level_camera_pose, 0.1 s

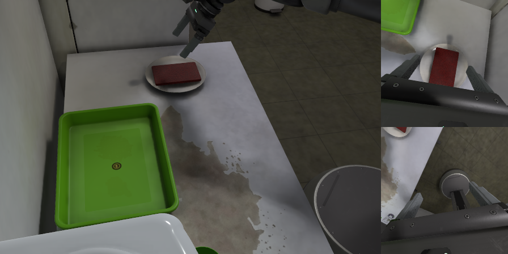R 349 392 995, 0 100 0, 56 0 83, 110. L -8 634 993, -57 81 -12, -21 0 98, 110. Camera 1521, 2 71 71, 100 -3 0
R587598499500600500556500583110 L498658498443581488479500598110

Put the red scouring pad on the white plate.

done
